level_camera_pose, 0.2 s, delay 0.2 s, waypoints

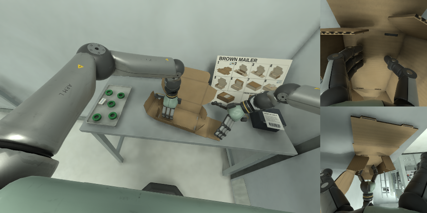R 285 555 361, -66 75 8, -12 0 -99, 126, tips 0 -102 125, 23 102 129, 0 102 129, -23 102 129. L 61 599 439, 1 100 -1, 37 1 93, 51, tips 0 35 145, 23 -33 146, 0 -34 146, -23 -33 147. Base. Camera 619, 0 78 63, 100 0 0
R571639340434575508488500401126t500500500i500500500m500500500r500500500 L515650360501600499537501593051t500500500i500500500m500500500r500500500 B500500500

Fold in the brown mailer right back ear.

R564646345435575508488500401126r500501500 L515654360504600499538500592055t500502501i500499503m500499500
